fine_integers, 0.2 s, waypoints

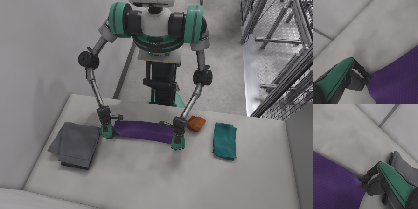R 532 -219 871, -24 1 -97, 97 1 -24, 0, tips 16 36 125, 22 49 125, 9 51 125, -13 48 123, -28 49 109. L 528 189 870, -25 1 -97, -97 0 25, 0, tips 12 -43 123, 21 -42 122, 9 -54 127, -12 -47 122, -28 -49 109. Base. Camera 855 219 1950, -47 -16 -87, -20 98 -8
53248,-21873,87104,-20813,-20942,2379,0,1554,3586,12496,2207,4937,12533,855,5096,12525,-1285,4845,12271,-2772,4875,10931,52779,18862,86998,20858,-20930,-2799,0,1151,-4283,12255,2052,-4195,12229,906,-5395,12701,-1245,-4714,12155,-2753,-4892,10940,0,0,0

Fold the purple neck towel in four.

53518,-21902,86990,-20832,-20973,2322,0,1523,3195,12293,2067,6246,12535,518,6420,12539,-1300,6600,12271,-2866,6709,11029,53144,18876,86932,20925,-20988,-2722,0,1515,-3291,12350,2134,-6136,12553,515,-6414,12610,-1345,-6627,12254,-2948,-6624,11037,38,54,-5
